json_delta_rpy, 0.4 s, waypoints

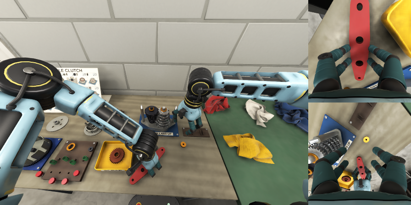R 388 -149 170, 0 0 -100, -86 -52 0, 57, tips 19 -37 130, 19 37 131, -19 37 131, -19 -37 131. L 276 16 25, 0 0 -100, 76 65 0, 37, tips 18 26 130, 19 -27 131, -19 -27 131, -19 27 131. Base. Head -2 45. Camera 136 -4 562, 71 -3 -70, -4 -100 0

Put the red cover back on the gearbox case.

{"right": {"position": {"x": -36.6, "y": -25.6, "z": -51.7}, "rotation": {"roll": -0.1, "pitch": -0.1, "yaw": 19.3}, "grip": 0.52, "thumb": {"thumb_x": 0.0, "thumb_y": 0.2, "thumb_z": -0.1}, "index": {"index_x": 0.0, "index_y": -0.1, "index_z": 0.0}, "middle": {"middle_x": 0.0, "middle_y": 0.8, "middle_z": 0.0}, "ring": {"ring_x": 0.0, "ring_y": -0.2, "ring_z": 0.0}}, "left": {"position": {"x": 17.2, "y": -5.2, "z": 60.5}, "rotation": {"roll": 0.1, "pitch": 0.0, "yaw": -4.7}, "grip": 0.20, "thumb": {"thumb_x": 0.0, "thumb_y": -16.0, "thumb_z": -5.0}, "index": {"index_x": 0.0, "index_y": 25.0, "index_z": -8.5}, "middle": {"middle_x": 0.0, "middle_y": 25.0, "middle_z": -8.5}, "ring": {"ring_x": 0.0, "ring_y": -25.1, "ring_z": -8.5}}, "base": {"forward": 0.1, "left": -0.1, "turn_left": 0.0}}
